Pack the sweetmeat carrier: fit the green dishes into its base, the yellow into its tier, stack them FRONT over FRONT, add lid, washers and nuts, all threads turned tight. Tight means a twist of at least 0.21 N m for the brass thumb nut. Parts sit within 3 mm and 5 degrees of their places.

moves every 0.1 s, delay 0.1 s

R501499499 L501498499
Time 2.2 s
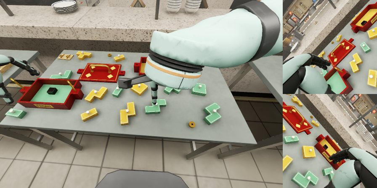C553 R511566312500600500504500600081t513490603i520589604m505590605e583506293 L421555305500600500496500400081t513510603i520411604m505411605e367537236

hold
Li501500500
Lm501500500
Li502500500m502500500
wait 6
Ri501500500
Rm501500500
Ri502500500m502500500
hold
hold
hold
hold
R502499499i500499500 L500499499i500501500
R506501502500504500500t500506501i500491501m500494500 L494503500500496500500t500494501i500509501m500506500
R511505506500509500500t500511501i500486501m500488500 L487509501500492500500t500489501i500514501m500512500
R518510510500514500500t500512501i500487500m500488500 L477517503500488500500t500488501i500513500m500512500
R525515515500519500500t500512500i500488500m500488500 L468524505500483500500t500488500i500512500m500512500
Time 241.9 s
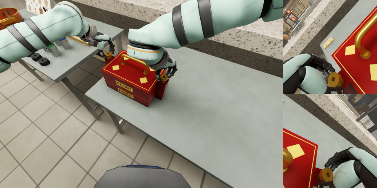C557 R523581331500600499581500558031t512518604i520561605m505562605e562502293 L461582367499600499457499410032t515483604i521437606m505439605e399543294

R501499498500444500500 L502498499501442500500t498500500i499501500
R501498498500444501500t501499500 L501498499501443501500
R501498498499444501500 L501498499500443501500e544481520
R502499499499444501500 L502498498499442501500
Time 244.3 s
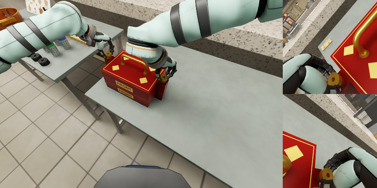C557 R523581331500600499595501532021t513523604i520556605m505558605e561503293 L461581367499600499435499424021t513477604i521442606m505444605e399544294

R501498498500556500500 L501499500500557499500
R501498498500556500500 L501498499500557499500
R501498497500555500500t501510498m500493498 L501498498500556499500t499491498m500504499
R500498497500534500500t500504499i500498499m500497499 L501498498500536499500t500497499i499504499m500502499
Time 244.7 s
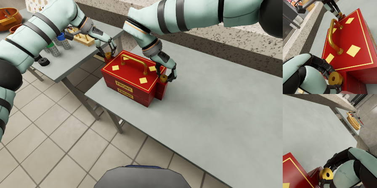C557 R523581330500600500585500448021t513523604i520556605m505558605e554510297 L461581367500600500400500501021t514476604i521441606m505444605e411549301

R500498498500507500500t499500500i500501500m500501500 L501498497500508500500t500501500i500501500m500500499
R498498498500478500500t500499500m500501500 L499498497499479501500t500501500i500499500m500499500
R498498498501455500500t500499500i500502500m500502500 L498499497499456501500t500501500i500498500m500498500
R499498498501445500500t500498500i500502500m500502500 L498499497500445500500t500502500i500497500m500497500
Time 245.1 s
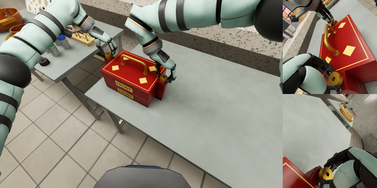C557 R522581330500600499588500452025t513521604i520558606m506560606e553512297 L461581367499600499400499498024t513478604i521440606m505443605e416548303

R500499499500443500500t499497500i500502500m500503500 L499498497501443500500t500504500i500497500m500497500
R501499500500444500500 L501499498500443500500t500503500i500498500m500498500
R501499499500444500500 L502499499500443499500
R501499498500444501500i500501500m500500499 L502498498501443499500t500501500m500501500
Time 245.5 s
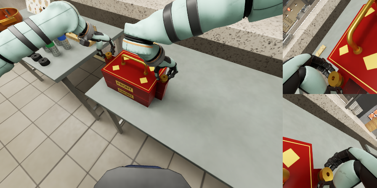C557 R522581331500600500589500546031t513519604i520561606m506563606e561501293 L461582367499600499446499416031t513482604i521437606m506439605e399543294

R501498498500444501500t500499500m500499500 L502498498501443500500t500501500i499501499m500501500
R501498498500444501500t500499500m500499500 L502498498500443500500m500500501
R501499498500444501500 L501498499500443500500m500499500
R501499499500444501500t500499500 L501498499500442501500i500501500
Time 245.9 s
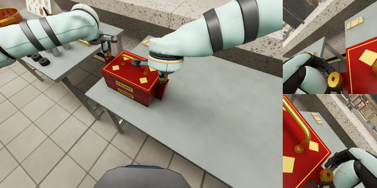C557 R522581330500600499532501595032t513518604i520562606m506562606e574499290 L461582367501600499519499402031t513482604i520438605m506439605e404538297

R502499499500444501500 L502498499500442501500
R502499499500445501500 L502497499500444501500
R502499498499447501500t500501500i500498500m500498500 L501497498500446501500t499499500m500501500
R501498500500466501500t500505500i500494500m500494500 L501497498500464501500t499500500i500505500m500504500
